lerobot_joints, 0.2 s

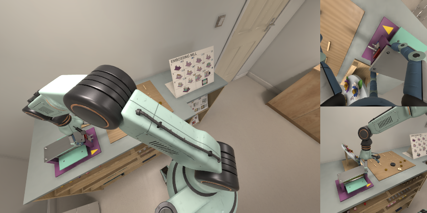R joints -46 44 74 -4 59 -46, 417 444 122, 0 0 -100, -7 100 0, 130, tips 0 -110 128, 48 26 147, -48 27 147. Torso joints 309. Base. Camera 33 177 690, 50 -27 -82, -47 -88 0
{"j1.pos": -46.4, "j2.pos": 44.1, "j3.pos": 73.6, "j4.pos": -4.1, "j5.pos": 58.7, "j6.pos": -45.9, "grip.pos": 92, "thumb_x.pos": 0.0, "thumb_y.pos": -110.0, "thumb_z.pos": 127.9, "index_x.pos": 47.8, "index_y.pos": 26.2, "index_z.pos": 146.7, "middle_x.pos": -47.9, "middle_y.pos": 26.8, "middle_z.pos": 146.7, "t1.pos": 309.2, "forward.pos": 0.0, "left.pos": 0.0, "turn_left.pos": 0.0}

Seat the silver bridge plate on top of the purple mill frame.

{"j1.pos": -46.2, "j2.pos": 43.8, "j3.pos": 73.9, "j4.pos": -4.1, "j5.pos": 58.6, "j6.pos": -46.0, "grip.pos": 81, "thumb_x.pos": 0.0, "thumb_y.pos": -110.0, "thumb_z.pos": 127.5, "index_x.pos": 30.8, "index_y.pos": 21.8, "index_z.pos": 145.6, "middle_x.pos": -31.3, "middle_y.pos": 22.6, "middle_z.pos": 145.7, "t1.pos": 309.2, "forward.pos": 0.0, "left.pos": 0.1, "turn_left.pos": 0.0}
